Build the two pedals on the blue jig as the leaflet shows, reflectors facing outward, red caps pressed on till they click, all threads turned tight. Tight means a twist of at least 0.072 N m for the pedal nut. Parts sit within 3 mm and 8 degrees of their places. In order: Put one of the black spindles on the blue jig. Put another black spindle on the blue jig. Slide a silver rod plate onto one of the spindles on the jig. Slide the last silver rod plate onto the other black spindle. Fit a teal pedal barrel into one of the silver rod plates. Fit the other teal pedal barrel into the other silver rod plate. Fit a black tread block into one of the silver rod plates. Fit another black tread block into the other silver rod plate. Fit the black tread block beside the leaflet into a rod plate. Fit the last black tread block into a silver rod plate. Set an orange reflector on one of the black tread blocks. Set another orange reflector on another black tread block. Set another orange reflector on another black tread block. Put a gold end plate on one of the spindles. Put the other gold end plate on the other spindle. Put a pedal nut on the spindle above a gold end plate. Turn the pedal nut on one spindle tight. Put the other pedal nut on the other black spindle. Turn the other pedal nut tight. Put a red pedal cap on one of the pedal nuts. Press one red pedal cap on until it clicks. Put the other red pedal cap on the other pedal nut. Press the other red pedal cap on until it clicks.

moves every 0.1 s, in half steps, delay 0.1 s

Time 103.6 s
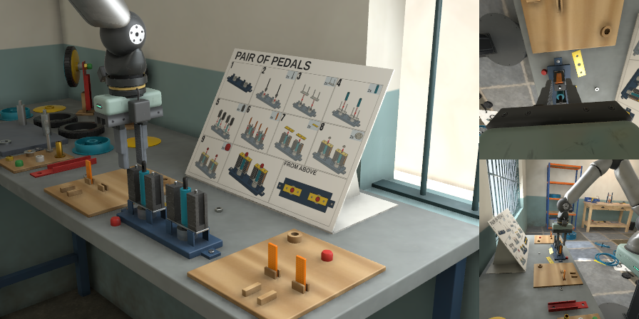C518 R451588508500600500574500567026e405467461

R496478505500506500500
R486476519500520500500
R470486541500538500500
R453498561500558500500
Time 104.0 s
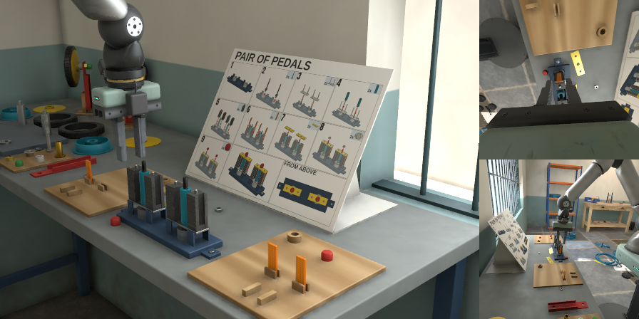C518 R449585511500600500582500557026e401465464

R443506574500578500500
R442514576499590502500
R443518574499594502500
R443522574500594500500
